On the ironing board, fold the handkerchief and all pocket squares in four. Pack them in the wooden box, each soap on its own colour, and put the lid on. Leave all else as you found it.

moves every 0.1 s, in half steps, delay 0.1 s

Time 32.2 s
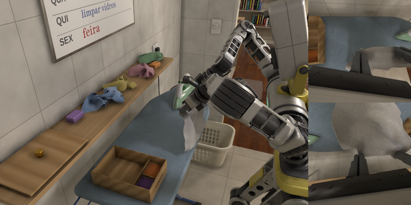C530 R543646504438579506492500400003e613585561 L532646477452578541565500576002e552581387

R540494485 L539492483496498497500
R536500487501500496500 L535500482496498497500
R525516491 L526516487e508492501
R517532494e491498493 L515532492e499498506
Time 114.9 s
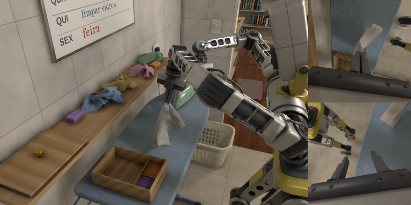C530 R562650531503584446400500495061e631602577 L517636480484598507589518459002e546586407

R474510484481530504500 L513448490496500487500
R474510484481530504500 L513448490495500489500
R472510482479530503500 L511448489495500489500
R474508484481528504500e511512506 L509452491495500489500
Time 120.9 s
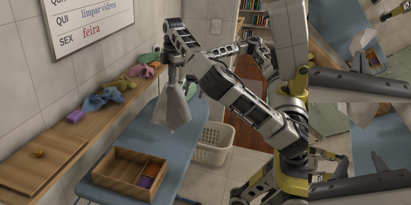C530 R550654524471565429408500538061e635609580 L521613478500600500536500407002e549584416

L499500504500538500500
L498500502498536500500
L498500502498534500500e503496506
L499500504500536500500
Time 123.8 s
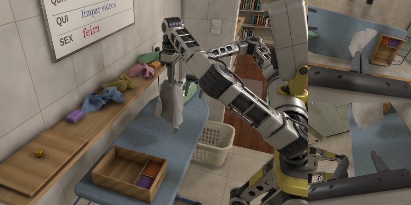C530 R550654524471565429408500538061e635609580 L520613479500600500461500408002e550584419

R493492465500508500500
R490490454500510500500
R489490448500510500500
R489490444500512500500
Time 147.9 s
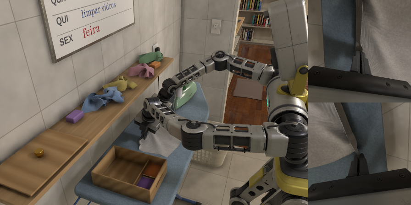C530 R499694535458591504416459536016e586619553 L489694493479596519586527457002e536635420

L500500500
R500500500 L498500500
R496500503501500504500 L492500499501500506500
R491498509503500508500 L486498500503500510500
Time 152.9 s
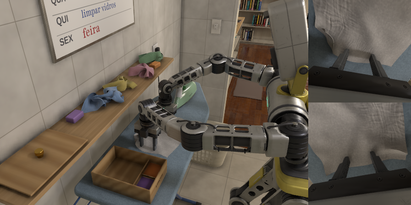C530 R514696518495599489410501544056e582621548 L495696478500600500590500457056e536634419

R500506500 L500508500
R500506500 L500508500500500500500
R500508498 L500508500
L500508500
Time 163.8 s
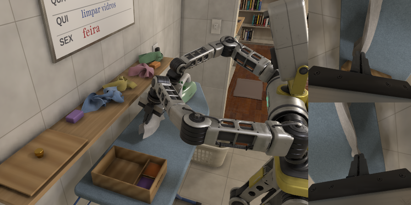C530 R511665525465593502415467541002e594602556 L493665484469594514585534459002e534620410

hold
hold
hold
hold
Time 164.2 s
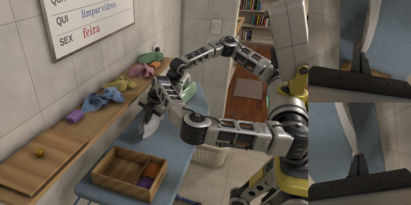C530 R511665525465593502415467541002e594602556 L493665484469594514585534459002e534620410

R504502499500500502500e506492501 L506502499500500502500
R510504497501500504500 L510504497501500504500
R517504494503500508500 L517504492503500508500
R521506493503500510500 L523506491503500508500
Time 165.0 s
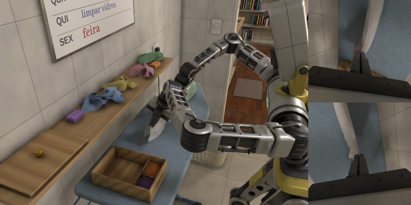C530 R518667523456590505418458540002e599599559 L499668482461591516581542460002e534621402

R528512490503500506500 L530512488501500506500
R528514490501500506500 L528514490501500506500
R528516488501500504500 L526516487
R528516488501500504500 L528516488502500502500
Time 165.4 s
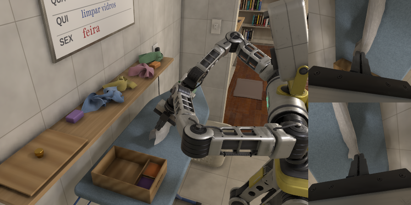C530 R524670520452587507421453539002e602598561 L506670479457588518579547461002e534622398

R528518490501500504500 L528518488501500504500e502500488
R528518490502500502500 L528518490501500504500
R528520490502500502500 L527518491501500504500
R526522489501500504500 L526522489
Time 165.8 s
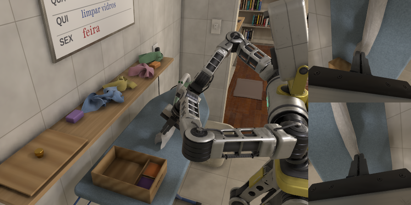C530 R531674517449586508422450538002e603598562 L513674477454587519578550462002e535623394

R526522489e498502500 L524522489502500502500
R523522491502500502500 L523522491502500502500
R521524491 L521526491501500504500
R521528493502500502500 L521528491
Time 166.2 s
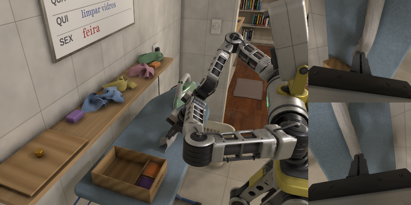C530 R536679515447584509423448538002e602599562 L518679474452585520577552462002e535626392

R519528492501500504500 L519528492502500502500e503536494
R519528492 L519528492502500502500e505554495
R517530492 L517530492e506554497
R517530492502500502500 L515530494500500502500e507546495
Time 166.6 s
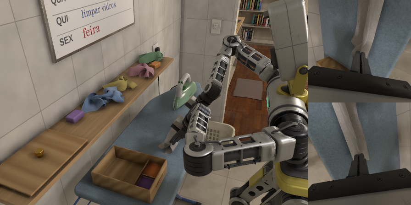C530 R540686513445583509424446538002e600603563 L522686472450584521576554463002e535633390

R515530494e491530505 L515528494e506540497
R513526496500500500500e496540512 L513526496e506534497
R508522497 L508522497e506526499
R506516499 L504516499
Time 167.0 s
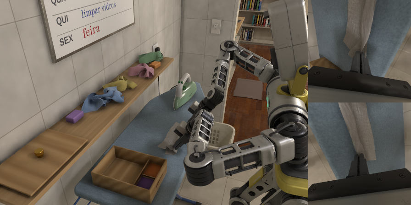C530 R543692512445583510425446537002e599610564 L525692471450584521575554463002e537642390

L502508498
hold
R500500500
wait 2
R502498498 L504498499
R506494497 L506496497
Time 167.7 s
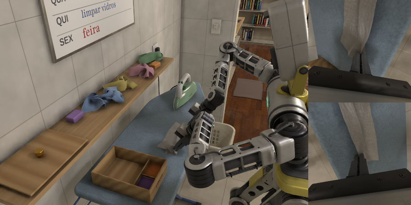C530 R544693512445583510425446537002e598612564 L526693471450584521575554463002e537644389

R511492495 L511492493e503508494
R515492494 L515490492e505514495
R517492492 L519494492e507522495
R517494492 L519496492e506520497
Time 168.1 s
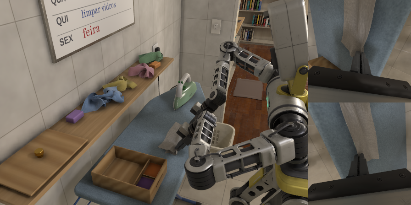C530 R546692511445583510425446537002e599611564 L528691470450584521575554463002e538646388

R519498490 L519500492e506520497
R519502490 L521502493e506520497
R519504492 L519504492e508522497
R519506492 L517506494e507520495
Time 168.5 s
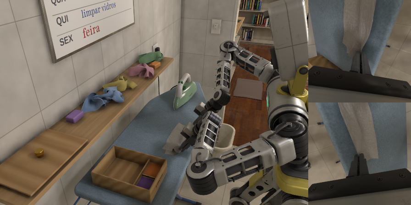C530 R550691509445583510425445537002e598611564 L532691468450584521575554463002e539650388

R515506494 L515506496e505516495
R508506497 L511506495e504512499
R504504499 L504502499
hold
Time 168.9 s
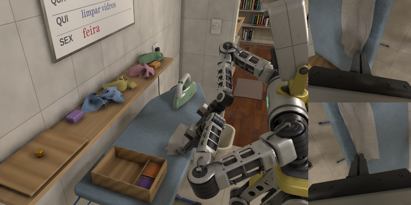C530 R553692507445583510425445537002e598612564 L535692467450584521575554463002e541654387

hold
hold
R500500500500500500520 L500500500502500500520
hold
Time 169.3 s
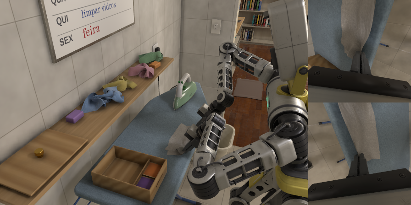C530 R553692507445583510425446537005e598612563 L535692467450584521575554463005e541654387

L500502500500500500500
hold
R502496498 L504498499
R506492499 L506492497
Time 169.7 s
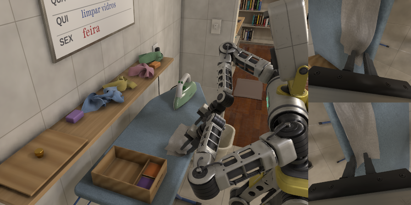C530 R553692507445583510425446537022e598612563 L535693467450584521575554463022e541654387

R510486497 L511484495e502506498
R514482498 L515478494e505512505
R514476498 L515476494
R514472500501496496500 L510476497498504500500
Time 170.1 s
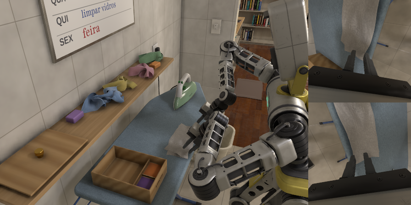C530 R556689507445583510425446537022e599610564 L538689466450584521575554463022e541655387

R515472506503492492500 L504478503492510497500
R515470512504488488500 L501478506489518492500
R515470520504486486500 L498478512485522490500
R519470527504484484500 L498478516483524490500
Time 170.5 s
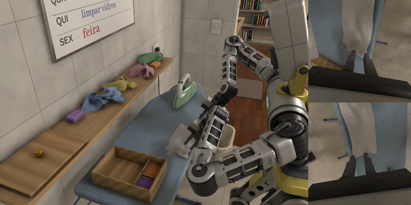C530 R559683508450586508419450531022e604605566 L539684466455587521573549453022e540652389

R520470533506482483500 L497480520481528489500
R520468535506480483500e560472520 L495482522481530489500
R522466535507480481500 L495484524481530487500
R521466537507480481500 L495488524481530487500
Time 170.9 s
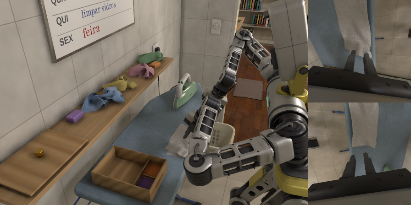C530 R564676515460592505410460517022e616599571 L538680471466593516564535432022e537647394

R520468535504478482500 L495492524483530490500
R520468529504476482500 L493496521485532490500e493476523
R519468527506474485500 L493500519485532490500e491464519
R519468525506472487500 L493502519487532492500e493470519
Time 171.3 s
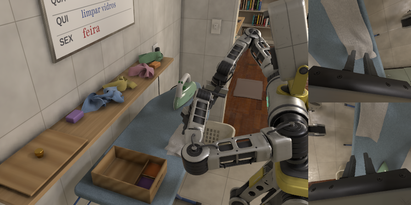C530 R568668522472596503404472500022e628597574 L537678476477597511548521415022e535642400

R519468523504472486500 L495502522491532493500e497484522
R519468523504472486500 L495502522491532493500
R519468523506470489500 L493504519491532495500
R519468523504470488500 L493504521493534495500
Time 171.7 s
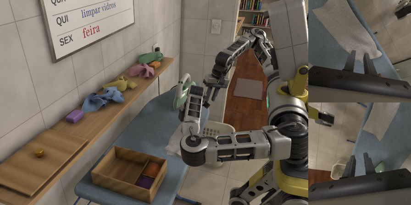C530 R573661528481598500404482479022e635598576 L536679480485599507527511404022e535638405

R519468523503472490500 L493506521495532493500
R519468521503470490500 L493508521495532493500
R519468521503470490500e516496500 L493510523495532493500
R519468521503470490500 L493510523495532495500
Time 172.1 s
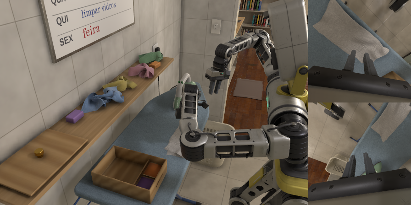C530 R577654532488599499410489457022e640600577 L535680485491599505502505400022e535637410

R519468521503470490500 L493514521495534495500
R520468519503470490500 L491516523495534493500
R518468516503472490500 L491518523495530493500
R516470516501474492500 L493518521497528496500
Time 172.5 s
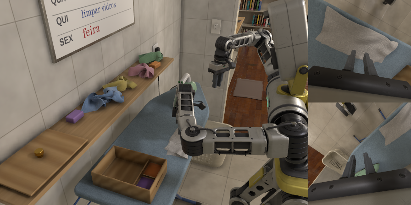C530 R581647536496600500422496438022e643600577 L533683490497600502478502403022e536637416

R514476514501478494500 L496516518498524498500
R511482509503484496500 L496514514498518498500
R507490507503490496500 L495508507498512498500
L497504504
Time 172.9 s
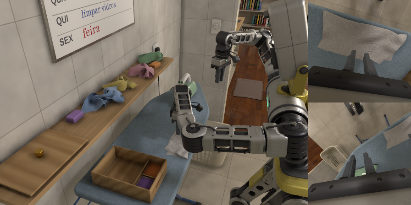C530 R584642539500600500432500427022e644600577 L532687494500600501462500407022e537638421

R500500500
R500500498500500500500
hold
R500500500 L500502500500500500540
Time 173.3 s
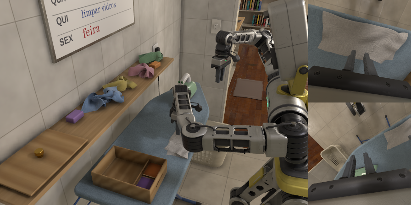C530 R584642539500600500432501426022e644600577 L532687494500600500461500408022e537638422

L500504500500500500540
L498510500500500500539
L498516500
L498520500500498500500
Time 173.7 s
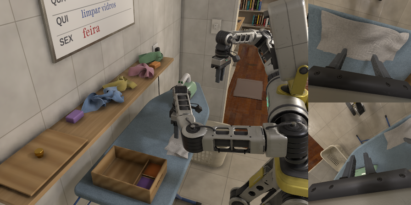C530 R584642539500600500432501426022e644600577 L531688494500600500461500408066e537638422

L498520500
L498522500
L498522500
L498518500
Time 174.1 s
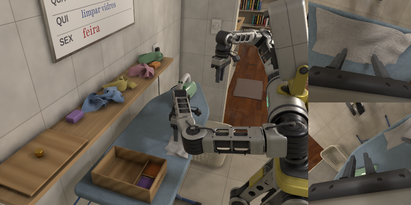C530 R584642539500600500432501426022e644600577 L531693494500600500462500408066e537641422

L498512502
L498506500
L500502500
hold
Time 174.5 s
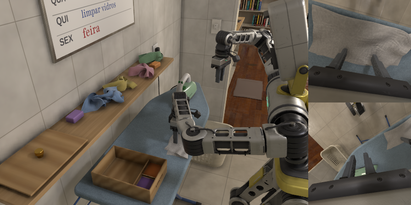C530 R584642539500600500432501426022e644600577 L531695494500600500462500408066e538642422

hold
L500502500
L500506500
L500508500
L500510500
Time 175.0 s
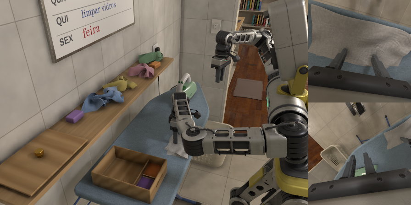C530 R584642539500600500432501426022e644600577 L531696494500600500462500408066e538642422

L500510500
L500510500
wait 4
L500510500500500500497
hold
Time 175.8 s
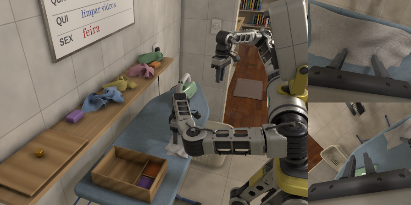C530 R585642539500600500432501426022e644600577 L531697494499600500462500408066e538642422

L500508500
L500508498498500498497
hold
L500508498500500500497
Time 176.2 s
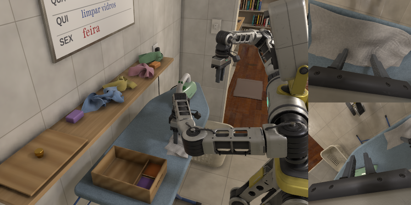C530 R585642539500600500432501426022e644600577 L531697494500600500462500408061e538642422

hold
L500508498498500498497
L500510498498500498500
L500510500500500500497
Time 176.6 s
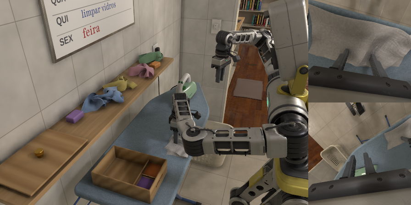C530 R585642539500600500432501426022e644600577 L531697494500600500462500408056e538642422

hold
L500510498498500498497
hold
L500508498500500500497
